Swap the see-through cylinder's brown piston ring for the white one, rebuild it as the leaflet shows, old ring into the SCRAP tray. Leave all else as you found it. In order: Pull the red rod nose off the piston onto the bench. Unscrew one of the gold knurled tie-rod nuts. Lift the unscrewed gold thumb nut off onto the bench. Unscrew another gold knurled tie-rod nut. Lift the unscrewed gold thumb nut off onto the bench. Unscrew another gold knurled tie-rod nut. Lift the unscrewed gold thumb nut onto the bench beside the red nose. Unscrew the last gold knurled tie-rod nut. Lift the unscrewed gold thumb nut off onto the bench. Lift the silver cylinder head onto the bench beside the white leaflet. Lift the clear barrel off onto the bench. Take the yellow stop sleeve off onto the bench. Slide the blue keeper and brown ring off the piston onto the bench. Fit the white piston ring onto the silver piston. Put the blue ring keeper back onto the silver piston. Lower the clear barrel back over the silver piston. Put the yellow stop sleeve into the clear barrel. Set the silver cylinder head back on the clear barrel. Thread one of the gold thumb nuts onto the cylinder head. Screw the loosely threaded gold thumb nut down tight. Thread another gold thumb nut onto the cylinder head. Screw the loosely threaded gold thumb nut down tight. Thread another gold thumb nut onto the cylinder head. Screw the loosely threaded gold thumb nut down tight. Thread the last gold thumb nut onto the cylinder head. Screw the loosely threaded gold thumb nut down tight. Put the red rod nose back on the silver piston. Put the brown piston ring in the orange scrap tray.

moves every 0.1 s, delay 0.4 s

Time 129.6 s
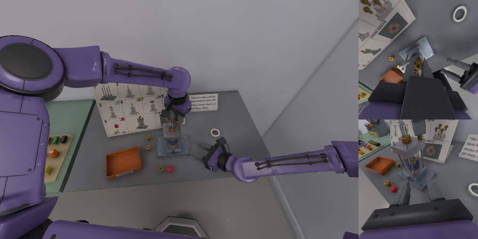C552 R518646327432545558565499576044e617566278 L500628350500600501586500450022e438537306 E506551

L500499499500431500500e526486486
L500499499500431500500
L500499499500432501500
L500499499500436501500e525493486
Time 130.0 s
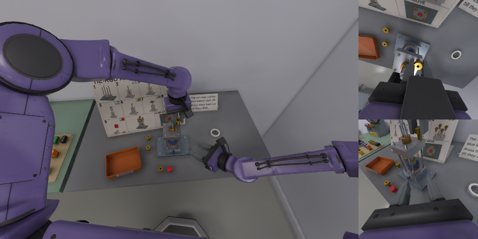C552 R518646327432545558565499576044e617566278 L500628350500600500593500536022e446530302 E506551

L500499499500457501500
L500499499500480500500
hold
hold
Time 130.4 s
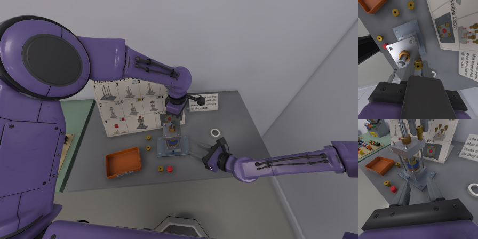C552 R518646327432545558565499576044e617566278 L500628350501600500530500595022e456526296 E506551

L500499499500501500510
L500499499500501500508
L500499500500504500500
L500500500500525500500
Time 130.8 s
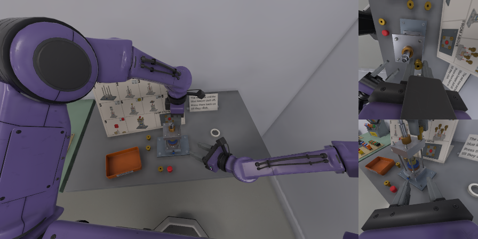C552 R518646327432545558565499576044e617566278 L500628350500600500502500600022e460525294 E506551

L500500500500548500500
L500500500500564500500
L499500500500568500500e473511515
L499500500500569500500
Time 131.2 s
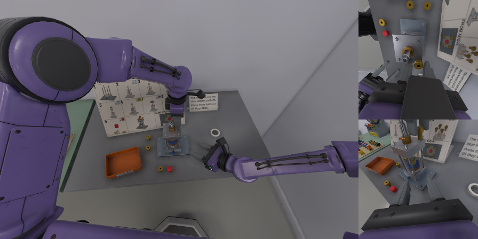C552 R518646327432545558565499576044e617566279 L500628350500600500504500600030e460524294 E506551

L500500500500568500500
L500500500500568500500e475516515
L500500500500568500500
L500500500500568500500e476519513
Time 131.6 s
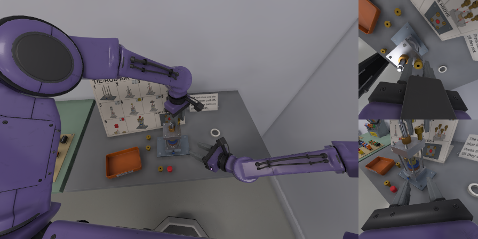C552 R518646327432545558565499576044e617566279 L500627350500600500577500564030e452527298 E506551

L500500500500568500500
L500500500500568500500e481522511
L500500500500569500500
L500500500500569500500e484522509
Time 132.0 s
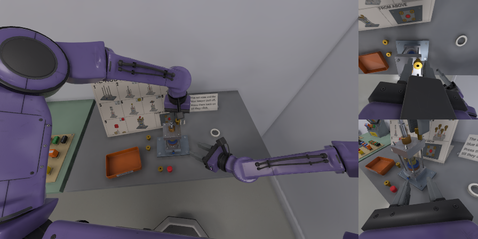C552 R518646327432545558565499576044e617566279 L500628350500600500598500480030e443533304 E506551

L500500500500568500500
L500500500500568500500e487522508
L500500500500568500500
L500500500501568500500e489524507
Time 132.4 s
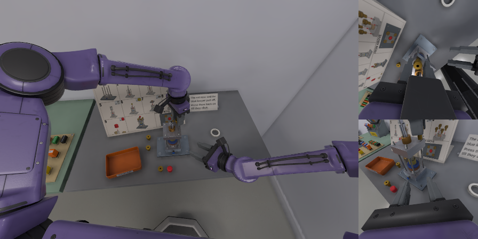C552 R518646327432545558565499576044e617566278 L500627350500600500545500411030e435540308 E506551

L500500500501568500500
L500501499500569500500
L500500499500569500500e494520504
L500500500500568500500
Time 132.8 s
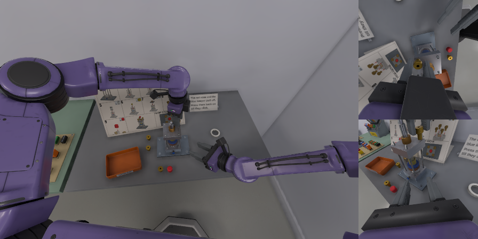C552 R518646327432545558565499576044e617566279 L500627350500600500458500409030e430548311 E506551

L500500500500568500500e494522503
L500500500500568500500
L500501500500569500500e496521502
L500500500500569500500
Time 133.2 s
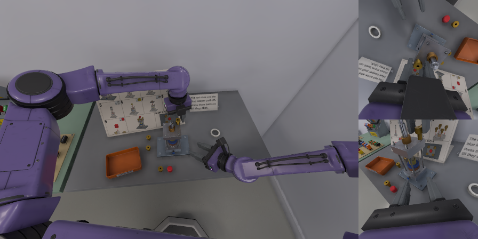C552 R518646327432545558565499576044e617566279 L500627350500600500403500476030e427556312 E506551

L500500500500568500500e497521501
L500500500500568500500
L499501499500564500500
L499500500500544500500e499513501
